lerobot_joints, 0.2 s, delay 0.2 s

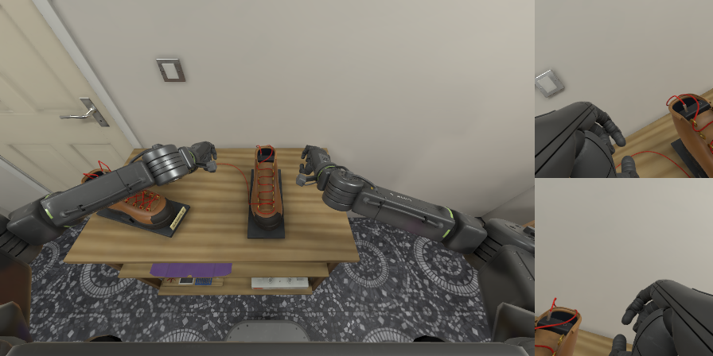R joints 49 48 -70 122 -3 -62 100, 553 -103 283, 50 37 -78, 87 -21 45, 6, tips 14 26 90, 15 52 91, 6 37 62, -8 34 56, -18 33 50. L joints 54 55 -64 121 27 -63 76, 547 157 285, 26 -24 -93, -97 -6 -25, 6, tips 14 -26 90, 15 -53 92, 6 -36 62, -8 -33 55, -18 -33 50. Torso joints 849. Base. Head 0 50. Camera 131 0 715, 64 0 -77, 0 -100 0
{"right_j1.pos": 49.0, "right_j2.pos": 48.0, "right_j3.pos": -69.8, "right_j4.pos": 122.0, "right_j5.pos": -2.8, "right_j6.pos": -61.8, "right_j7.pos": 100.5, "right_grip.pos": 8, "right_thumb_x.pos": 14.2, "right_thumb_y.pos": 25.9, "right_thumb_z.pos": 90.4, "right_index_x.pos": 15.2, "right_index_y.pos": 52.5, "right_index_z.pos": 91.3, "right_middle_x.pos": 5.7, "right_middle_y.pos": 36.8, "right_middle_z.pos": 61.8, "right_ring_x.pos": -8.0, "right_ring_y.pos": 33.9, "right_ring_z.pos": 55.5, "right_little_x.pos": -18.3, "right_little_y.pos": 32.8, "right_little_z.pos": 49.6, "left_j1.pos": 54.0, "left_j2.pos": 54.7, "left_j3.pos": -64.2, "left_j4.pos": 120.9, "left_j5.pos": 27.0, "left_j6.pos": -62.7, "left_j7.pos": 76.4, "left_grip.pos": 7, "left_thumb_x.pos": 14.5, "left_thumb_y.pos": -26.2, "left_thumb_z.pos": 90.3, "left_index_x.pos": 14.8, "left_index_y.pos": -53.1, "left_index_z.pos": 91.9, "left_middle_x.pos": 5.7, "left_middle_y.pos": -36.2, "left_middle_z.pos": 62.0, "left_ring_x.pos": -8.1, "left_ring_y.pos": -33.5, "left_ring_z.pos": 55.4, "left_little_x.pos": -18.2, "left_little_y.pos": -32.8, "left_little_z.pos": 50.1, "t1.pos": 849.1, "forward.pos": 0.0, "left.pos": 0.0, "turn_left.pos": 0.0, "pan.pos": 0.1, "tilt.pos": 50.1}

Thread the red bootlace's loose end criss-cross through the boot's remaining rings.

{"right_j1.pos": 49.4, "right_j2.pos": 46.8, "right_j3.pos": -70.1, "right_j4.pos": 120.7, "right_j5.pos": -2.6, "right_j6.pos": -61.8, "right_j7.pos": 100.0, "right_grip.pos": 8, "right_thumb_x.pos": 14.3, "right_thumb_y.pos": 25.5, "right_thumb_z.pos": 90.5, "right_index_x.pos": 15.2, "right_index_y.pos": 52.5, "right_index_z.pos": 91.2, "right_middle_x.pos": 5.7, "right_middle_y.pos": 36.7, "right_middle_z.pos": 61.6, "right_ring_x.pos": -8.1, "right_ring_y.pos": 33.8, "right_ring_z.pos": 55.5, "right_little_x.pos": -18.2, "right_little_y.pos": 32.9, "right_little_z.pos": 49.4, "left_j1.pos": 53.9, "left_j2.pos": 54.8, "left_j3.pos": -64.3, "left_j4.pos": 119.6, "left_j5.pos": 27.5, "left_j6.pos": -61.4, "left_j7.pos": 75.7, "left_grip.pos": 7, "left_thumb_x.pos": 13.8, "left_thumb_y.pos": -25.8, "left_thumb_z.pos": 90.5, "left_index_x.pos": 14.8, "left_index_y.pos": -53.9, "left_index_z.pos": 92.0, "left_middle_x.pos": 5.7, "left_middle_y.pos": -36.2, "left_middle_z.pos": 62.1, "left_ring_x.pos": -8.2, "left_ring_y.pos": -33.4, "left_ring_z.pos": 55.4, "left_little_x.pos": -17.8, "left_little_y.pos": -33.2, "left_little_z.pos": 49.4, "t1.pos": 849.1, "forward.pos": 17.2, "left.pos": 19.4, "turn_left.pos": 0.0, "pan.pos": 0.0, "tilt.pos": 50.0}
